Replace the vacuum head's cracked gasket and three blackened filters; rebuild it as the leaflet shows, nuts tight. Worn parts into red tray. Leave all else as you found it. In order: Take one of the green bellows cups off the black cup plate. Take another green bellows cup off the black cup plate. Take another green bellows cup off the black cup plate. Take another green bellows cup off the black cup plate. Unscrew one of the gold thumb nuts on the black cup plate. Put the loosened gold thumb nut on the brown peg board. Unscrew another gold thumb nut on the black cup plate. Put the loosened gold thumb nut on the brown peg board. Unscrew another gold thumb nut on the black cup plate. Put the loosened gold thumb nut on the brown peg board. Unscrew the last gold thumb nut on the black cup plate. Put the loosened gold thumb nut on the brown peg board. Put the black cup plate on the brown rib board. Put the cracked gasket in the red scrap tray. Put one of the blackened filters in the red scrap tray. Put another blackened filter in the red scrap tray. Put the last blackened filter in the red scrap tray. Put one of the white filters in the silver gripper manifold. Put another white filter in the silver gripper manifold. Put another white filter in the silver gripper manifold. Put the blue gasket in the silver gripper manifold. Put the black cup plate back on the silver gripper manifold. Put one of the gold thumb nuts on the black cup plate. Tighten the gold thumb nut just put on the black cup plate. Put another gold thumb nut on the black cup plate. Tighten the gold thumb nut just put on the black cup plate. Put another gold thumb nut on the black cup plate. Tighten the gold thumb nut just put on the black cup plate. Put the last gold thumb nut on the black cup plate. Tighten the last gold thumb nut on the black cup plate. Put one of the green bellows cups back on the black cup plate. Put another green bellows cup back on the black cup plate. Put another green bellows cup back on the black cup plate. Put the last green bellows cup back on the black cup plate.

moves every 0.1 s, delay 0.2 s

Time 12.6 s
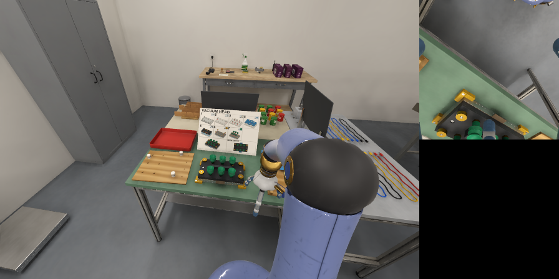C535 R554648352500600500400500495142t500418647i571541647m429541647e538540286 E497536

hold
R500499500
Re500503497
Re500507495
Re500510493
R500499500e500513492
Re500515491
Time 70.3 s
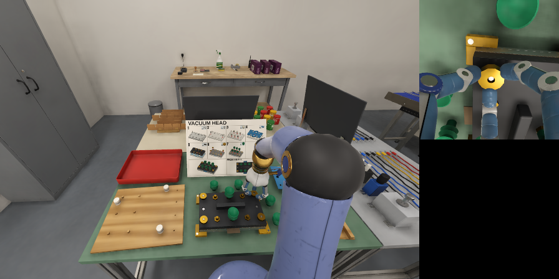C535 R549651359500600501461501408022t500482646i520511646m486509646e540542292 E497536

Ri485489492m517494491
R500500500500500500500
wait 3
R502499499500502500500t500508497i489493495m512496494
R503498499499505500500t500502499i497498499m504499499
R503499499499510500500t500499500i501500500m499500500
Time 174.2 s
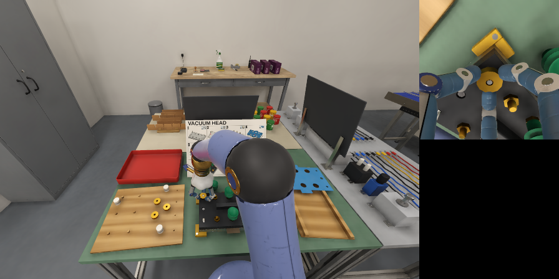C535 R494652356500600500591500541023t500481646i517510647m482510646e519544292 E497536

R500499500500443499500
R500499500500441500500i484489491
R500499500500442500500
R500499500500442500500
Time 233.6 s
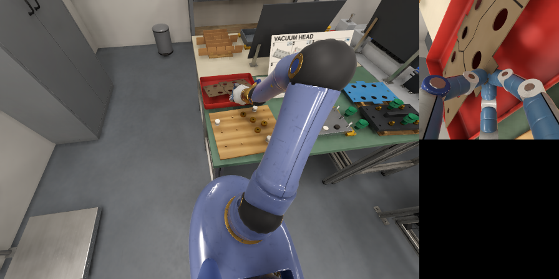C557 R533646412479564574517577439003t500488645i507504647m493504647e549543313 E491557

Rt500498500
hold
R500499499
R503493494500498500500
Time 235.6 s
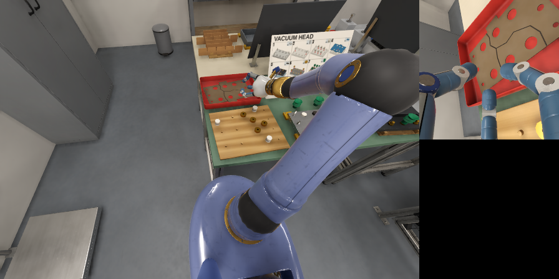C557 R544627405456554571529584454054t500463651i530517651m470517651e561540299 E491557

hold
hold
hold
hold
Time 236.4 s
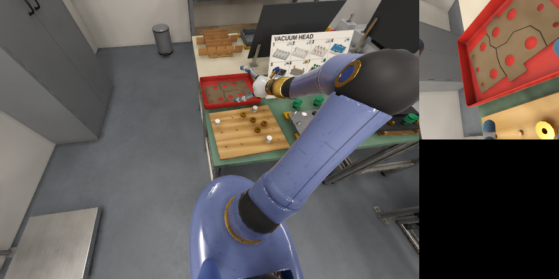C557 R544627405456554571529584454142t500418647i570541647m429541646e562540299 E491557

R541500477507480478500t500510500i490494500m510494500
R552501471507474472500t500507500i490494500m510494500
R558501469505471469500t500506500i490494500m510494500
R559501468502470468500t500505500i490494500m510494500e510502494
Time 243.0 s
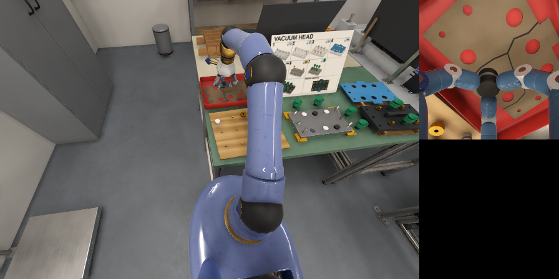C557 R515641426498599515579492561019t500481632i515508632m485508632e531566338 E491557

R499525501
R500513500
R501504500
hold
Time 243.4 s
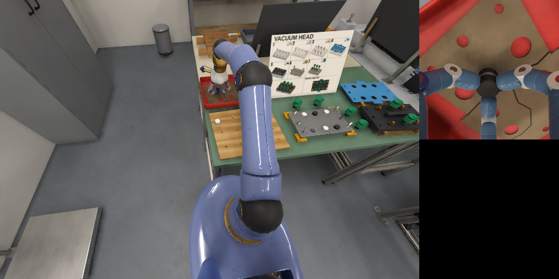C557 R512654428498599515579492561019t500481632i515508632m485508632e530570341 E491557

hold
R500499500501498500500t500502499i497498498m503497498
Rt500501500i499499500m501499500
R500500499500498500500t500499500i501500500m500501500
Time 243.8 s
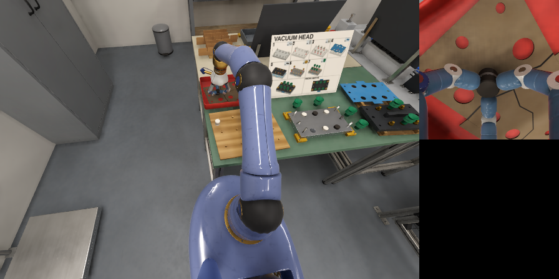C557 R512654428498599516579492561019t500481632i515508632m485508632e530570341 E491557

R500500500500497499500t500499500i501501500m499501500
Rt500498500i502501500m498501500
R500497500t500497500i502501500m498501500
R500489500t500494500i506503500m494503500
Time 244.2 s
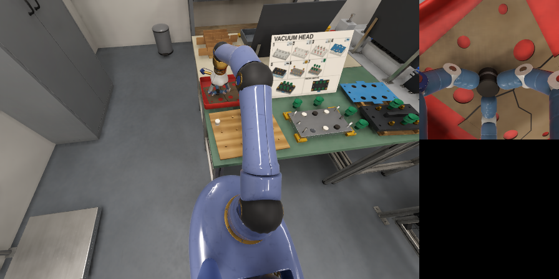C557 R512654428498599516576491564022t500479632i517509632m484509632e530570341 E491557

R501479499i506504500m494504500
R506468497
R515463493m497502500
R532473486499500500500
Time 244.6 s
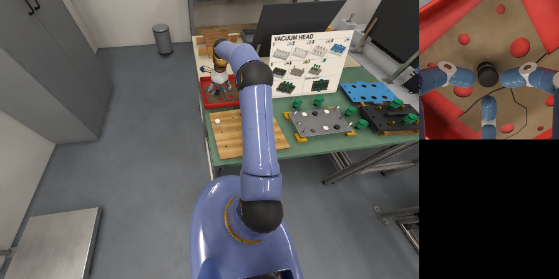C557 R513648427498599516576491564034t500474632i522512632m479512632e531567339 E491557

R548488479498500500500e528478482
R555497476498501500500
R556499475497501500500
R556500474
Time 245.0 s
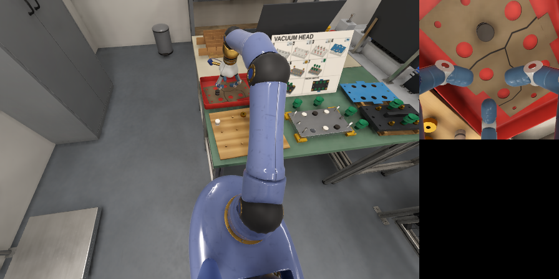C557 R528639421498599515576491564037t500473632i523513632m477513632e540557331 E491557

R557500475497500500500
R556499475497501500500
R556500475497501499500
R556500475497501499500
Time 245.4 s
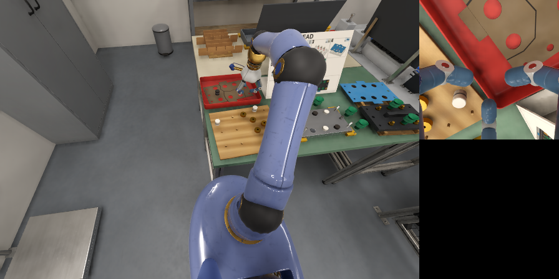C557 R553639410498599512576494564037t500473632i523513632m477513632e551551323 E491557

R555500475497500499500
R555500475497500500500
R556500475497501500500e524502490
R556500476497501499500e524504491
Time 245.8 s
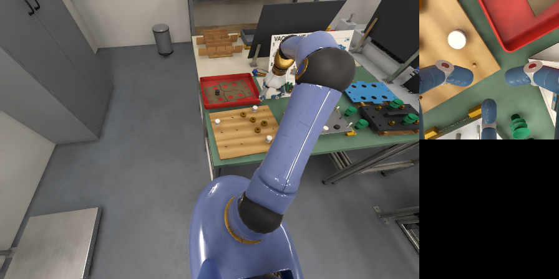C557 R577639398499600509577495564037t500473632i523513632m477513632e560550317 E491557

R556500475497501499500
R556500474497501499500
R556499475
R556500475498500500500
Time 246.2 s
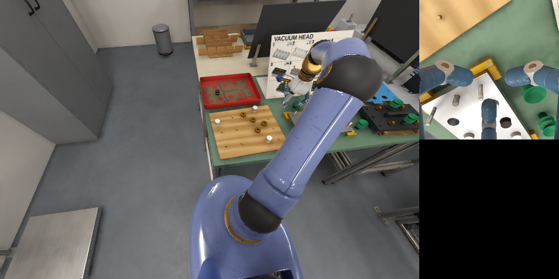C557 R601639387499600505578498563037t500473632i523513632m477513632e570552314 E491557

R556500475497501499500
R555500476497501499500
R555500476498501499500
R553501476
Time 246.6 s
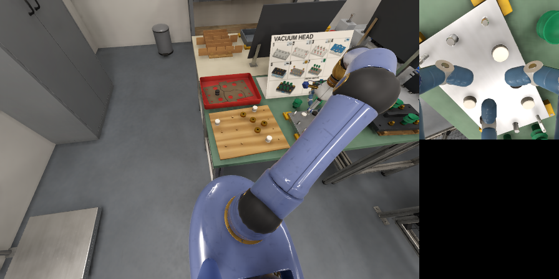C557 R626639376499600502578500562037t500473632i523513632m477513632e580558312 E491557

R547502478499500499500
R535505484
R522509490
R511506495
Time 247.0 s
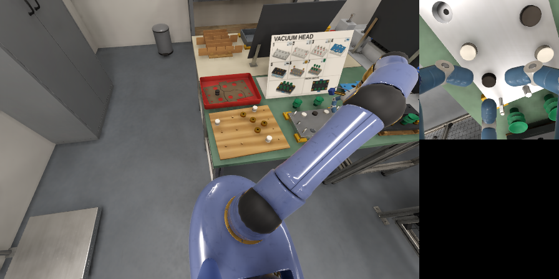C557 R647639366499600500578500562037t500473632i523513632m477513632e590567311 E491557

hold
hold
hold
hold
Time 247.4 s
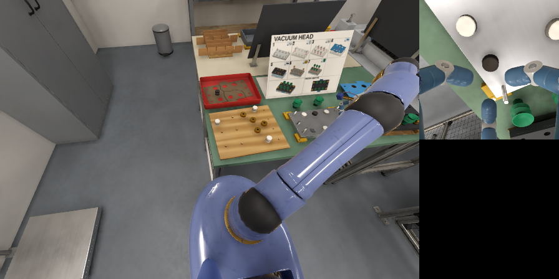C557 R652641365500600500578500562037t500473632i523513632m477513632e591569311 E491557

R500516501
R501530502
R502532502
R501525501
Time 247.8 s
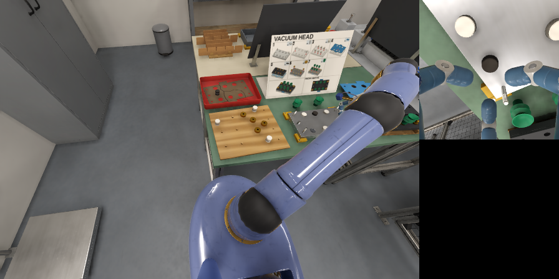C557 R652646365500600500578500562037t500473632i523513632m477513632e592571312 E491557

R500514501
hold
hold
Rt500504500i498499500m502499500
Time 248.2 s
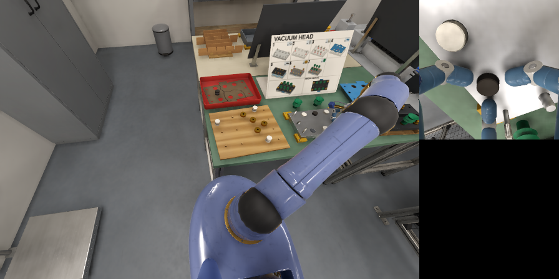C557 R652655365500600500578500562037t500473632i523513632m477513632e593573312 E491557

Rt500506500i496498500m504498500
hold
Rt500504500i496498500m504498500
Ri496498500m504498500
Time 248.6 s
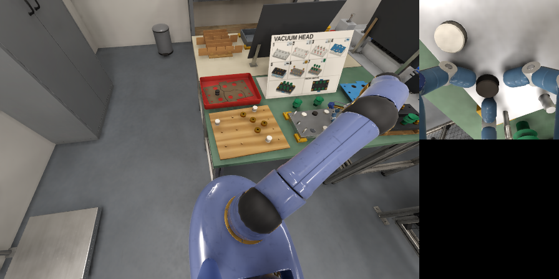C557 R652655365500600500578500562030t500478632i520512632m480512632e593573312 E491557

Rt500502500i496498500m504498500
Rt500503500i496498500m504498500
Rt500503500i496498500m504498500
Rt500499500i499499500m499500500
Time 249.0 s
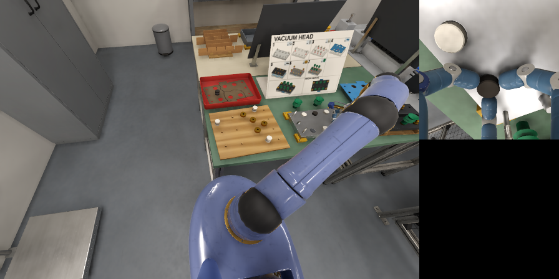C557 R652655365500600500578500562022t500480632i516510632m484510633e593573312 E491557

Rt500500499i498498498m502498498
Rt500503497i495497496m505497496
Rt500503498i496498497m505497497
Rt500502499i498499499m503499499
hold
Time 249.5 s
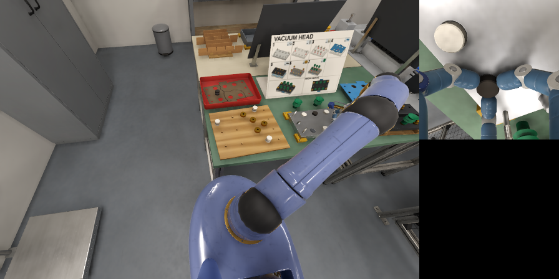C557 R652655365500600500578500562020t500481632i515509632m485509632e593573312 E491557

hold
R500487500m503498498
R498473501i497498498
R488462504e492485496
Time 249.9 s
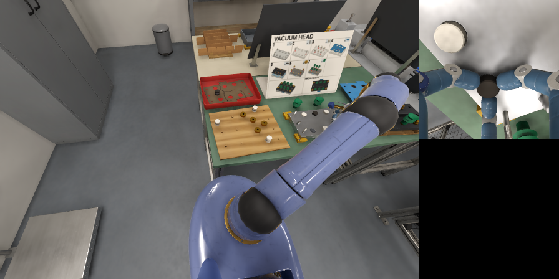C557 R652654365500600500578500562020t500481632i515509632m485509632e593572312 E491557

R477459510t500502499
R462473517m504498498
R449490523501499501500t500503499i496498498
R444498525502499501500
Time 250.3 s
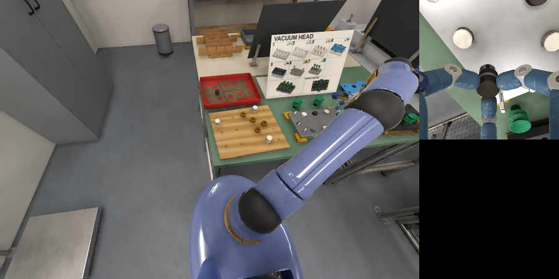C557 R645639369501600500579499562020t500481632i515508632m485509632e586563311 E491557

R444499524503499501500
R444500524503498501500m504497498
R444500525503498500500
R445499525503499500500
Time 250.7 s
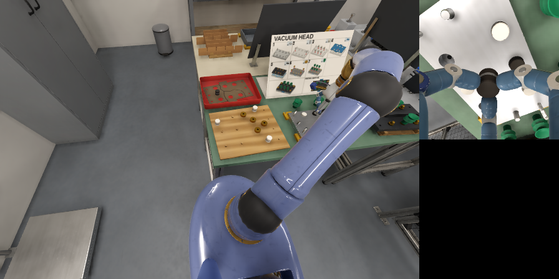C557 R621638379500600503578498563020t500481632i515509632m485509632e575554312 E491557

R445499524503499501500
R444500525503499501500
R444500525503499501500e482495506
R443500525503498501500e483497507
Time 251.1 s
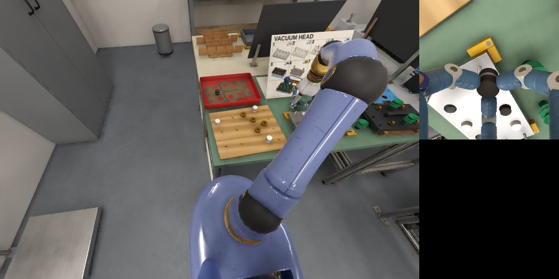C557 R597638390500600508576495564020t500481632i515509632m485508632e564550315 E491557

R445499524503498500500e481499509
R444500524503498500500
R445500525503499501500
R445499527503499501500
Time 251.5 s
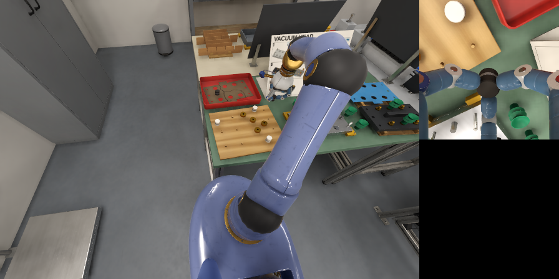C557 R573638401500599511575492566020t500481632i515509632m485508632e556549319 E491557

R446500529503499500500
R449500532504498500500
R451500536504498500500
R453503538
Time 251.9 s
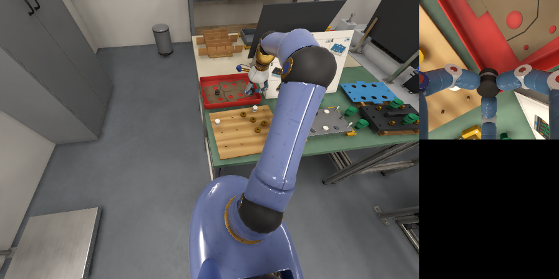C557 R549638413500599515574490567020t500481632i515508632m485508632e547553327 E491557

R457510536
R471524526
R485536514
R496535505
